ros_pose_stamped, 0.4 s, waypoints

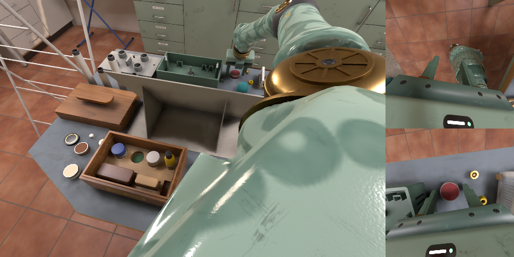R 322 -775 24, 11 -23 -97, -90 -44 0, 61. L 317 295 115, -2 1 -100, 1 -100 -1, 51. Base. Head -57 54. Camera 101 -62 576, 31 -49 -81, -84 -54 0
right_pose: {position: {x: 0.3217, y: -0.7753, z: 0.0240}, orientation: {x: 0.841, y: -0.525, z: 0.111, w: 0.069}}
right_gripper: {position: 0.0612}
left_pose: {position: {x: 0.3167, y: 0.2954, z: 0.1147}, orientation: {x: -1.000, y: -0.007, z: 0.008, w: 0.003}}
left_gripper: {position: 0.0507}
base: {forward: 0.0000, left: 0.0000, turn_left: 0.000}
head: {pan: -1.000, tilt: 0.949}

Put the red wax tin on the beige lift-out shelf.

right_pose: {position: {x: 0.3212, y: -0.7756, z: 0.0234}, orientation: {x: 0.840, y: -0.525, z: 0.114, w: 0.071}}
right_gripper: {position: 0.0392}
left_pose: {position: {x: 0.3167, y: 0.2958, z: 0.1145}, orientation: {x: -1.000, y: -0.008, z: 0.008, w: 0.003}}
base: {forward: -0.0001, left: -0.0001, turn_left: 0.000}
head: {pan: -0.997, tilt: 0.950}
